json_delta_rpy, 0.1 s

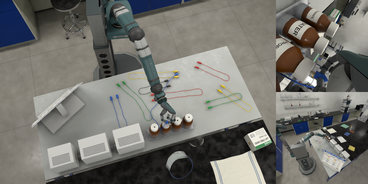R 312 -794 186, -31 -90 -30, 95 -31 -4, 2, tips 19 35 106, 21 57 108, 7 45 62. Base. Camera 134 -1345 1943, 1 41 -91, 100 -8 -3

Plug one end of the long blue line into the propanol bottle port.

{"arm": {"position": {"x": -0.1, "y": 0.4, "z": 3.6}, "grip": 0.00, "thumb": {"thumb_x": 0.5, "thumb_y": 1.3, "thumb_z": -1.1}, "index": {"index_x": 0.8, "index_y": -1.5, "index_z": -1.5}}}
